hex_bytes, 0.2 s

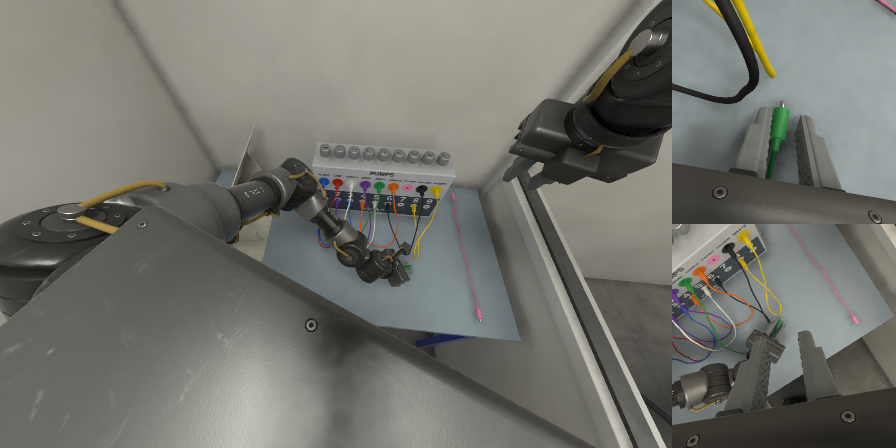R 292 259 245, 16 94 31, 88 1 -47, 25. L 243 738 278, 68 69 24, 33 0 -94, 22. Base. Head 28 58. Camera 1609, 0 85 53, 100 0 0

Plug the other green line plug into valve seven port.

800800800800800800C507FF82B7FB800800800CD7800800800800800
